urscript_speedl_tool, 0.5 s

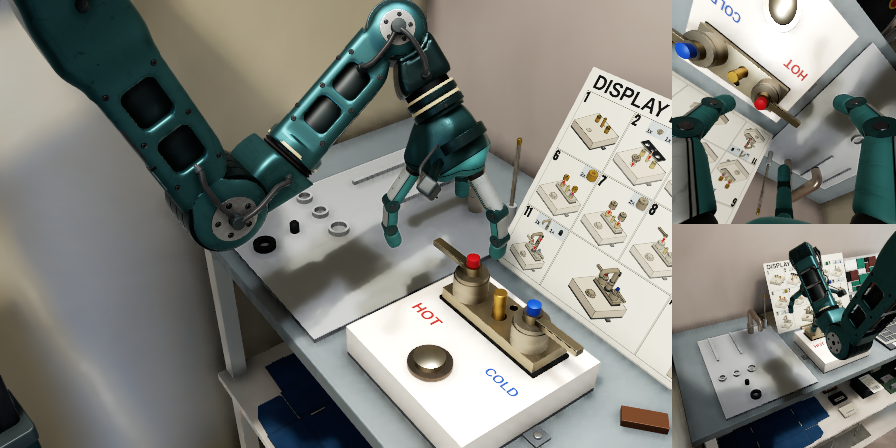R 119 542 731, 9 99 4, -66 3 75, 125, tips 0 -70 152, 62 36 153, -62 36 153. Base. Camera 693, -2 59 80, 100 4 0

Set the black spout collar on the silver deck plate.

speedl(in_tool([0.039, 0.225, -0.009, -0.03, -0.30, -0.22]), a=5)
rq_move(98)
set_thumb([0.000, 0.020, 0.001])
set_index([-0.032, -0.020, 0.001])
set_middle([0.030, -0.018, 0.001])
set_base([0.000, 0.000, 0.000])
